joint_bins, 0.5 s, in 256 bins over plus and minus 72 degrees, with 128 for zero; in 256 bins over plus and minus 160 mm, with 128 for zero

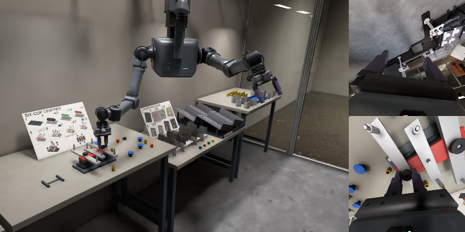R joints 8 11 23 83 51 -98 88, 394 -517 948, 0 0 -100, 28 -96 0, 29. L joints 78 8 -22 37 -18 -87 20, 807 307 1357, 43 37 -83, -9 93 36, 94. Torso joints 631. Base. Camera 1965 -464 1658, -92 23 -31, 22 97 5

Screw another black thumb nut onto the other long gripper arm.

132 132 121 120 156 126 200 1 128 128 128 128 128 128 128 255 128 128 128 128
